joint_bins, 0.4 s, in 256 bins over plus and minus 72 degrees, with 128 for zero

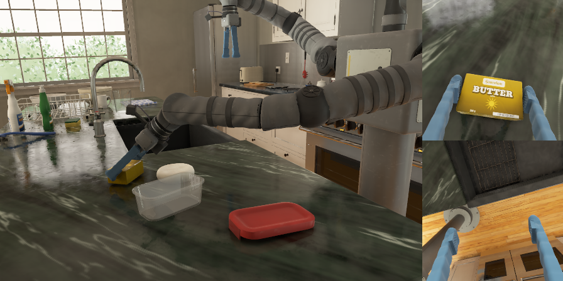R joints 10 116 14 96 -115 140 138, 351 -531 342, 0 0 -100, 0 -100 0, 124. L joints 75 -7 -64 32 -140 52 -8, 832 -100 38, 62 -38 -68, -52 -85 -1, 107. Camera 807 830 343, -24 -94 -26, -96 26 -4

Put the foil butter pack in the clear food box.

128 128 128 128 128 128 128 255 136 142 127 149 136 147 118 173
